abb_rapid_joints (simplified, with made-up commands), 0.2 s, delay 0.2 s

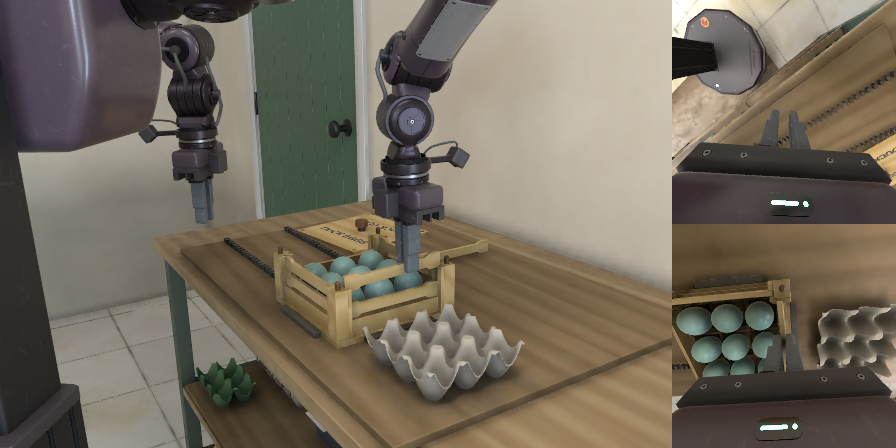R joints 76 103 -104 126 -65 -15 -20, 256 -408 109, 2 -2 -100, -77 -64 0, 5. L joints 95 2 -112 93 -69 4 88, 395 -41 137, 0 0 -100, 100 -4 0, 13. Torso joints 848. Base. Camera -599 -469 416, 94 18 -28, 18 -98 -3
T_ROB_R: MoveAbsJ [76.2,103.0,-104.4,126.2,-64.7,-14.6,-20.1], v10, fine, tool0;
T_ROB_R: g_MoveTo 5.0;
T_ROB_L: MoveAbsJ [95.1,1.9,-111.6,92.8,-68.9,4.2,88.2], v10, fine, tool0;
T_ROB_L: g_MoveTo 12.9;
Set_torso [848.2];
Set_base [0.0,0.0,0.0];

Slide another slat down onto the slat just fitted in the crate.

T_ROB_R: MoveAbsJ [75.6,102.3,-105.2,125.2,-63.4,-14.5,-20.7], v30, fine, tool0;
T_ROB_R: g_MoveTo 0.0;
T_ROB_L: MoveAbsJ [95.1,1.9,-111.6,92.7,-68.9,4.2,88.1], v10, fine, tool0;
Set_base [0.0,0.1,0.0];
